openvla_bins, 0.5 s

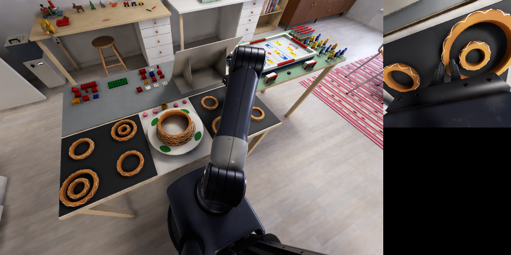R 239 -227 931, 0 55 83, 92 -34 22, 16. Base. Camera 694, 0 -54 -84

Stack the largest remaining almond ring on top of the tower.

128 113 105 129 126 129 31 128 128 128
